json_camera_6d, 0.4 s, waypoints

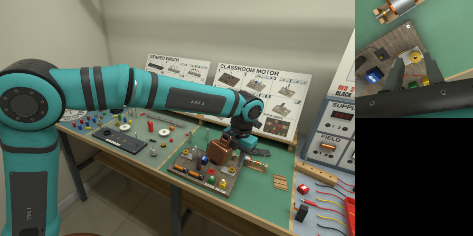R 214 158 712, -1 87 49, 69 36 -63, 36. Camera 558, 1 -87 -49
{"arm": {"position": [0.214, 0.158, 0.712], "rotation": [0.721, -0.334, 0.607, 0.693, 0.357, -0.626], "gripper": 0.036}}

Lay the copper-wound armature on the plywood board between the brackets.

{"arm": {"position": [0.235, 0.139, 0.725], "rotation": [0.128, -0.479, 0.868, 0.992, 0.072, -0.107], "gripper": 0.036}}
